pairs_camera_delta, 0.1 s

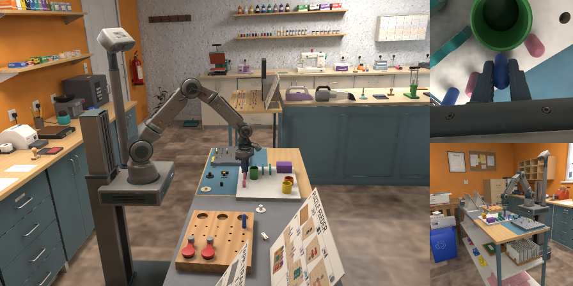R 161 145 1824, 4 94 33, -61 28 -74, 16. Base. Camera 814, -4 -94 -34

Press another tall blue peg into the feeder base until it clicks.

position x=-1 y=-20 z=-8 grip=-6 | base forward=+0 left=+0 turn_left=+0.0
